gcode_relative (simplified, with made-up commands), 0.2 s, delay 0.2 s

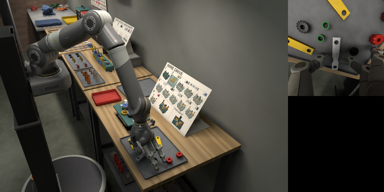R 377 -510 28, 4 -8 -100, 37 -93 9, 12, tips 0 -20 158, 30 107 171, 0 15 161, -30 106 171. Base. Camera -6 -1231 863, 40 75 -52, 89 -47 1

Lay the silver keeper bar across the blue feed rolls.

G91 G1 X9.0 Y45.3 Z26.4 A0.6 B0.3 C9.8 S0.0
M100 (index) 0.0 -3.6 2.2
